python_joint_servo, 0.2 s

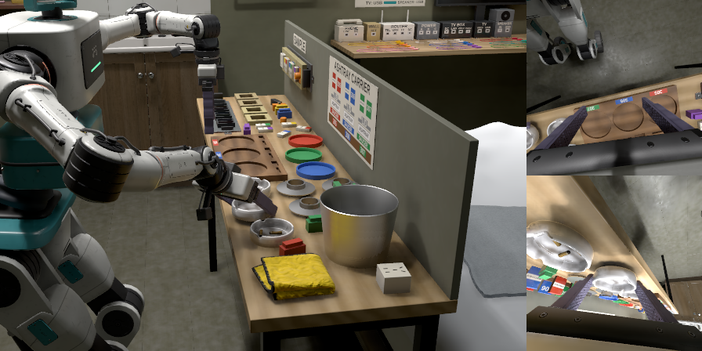R joints 69 53 -97 115 50 -26 23, 483 -57 31, 43 63 -64, -83 56 0, 96. L joints 96 68 -91 121 -86 92 -127, 381 293 128, 0 0 -100, 0 100 0, 128. Torso joints 317. Base. Camera 435 -1337 606, 5 93 -36, 100 -6 0
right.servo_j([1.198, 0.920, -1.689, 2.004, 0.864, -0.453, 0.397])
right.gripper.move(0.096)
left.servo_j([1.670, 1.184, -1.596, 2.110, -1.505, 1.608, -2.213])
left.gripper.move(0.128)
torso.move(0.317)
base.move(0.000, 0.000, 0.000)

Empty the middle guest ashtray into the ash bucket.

right.servo_j([1.177, 0.913, -1.690, 1.985, 0.849, -0.438, 0.394])
right.gripper.move(0.086)
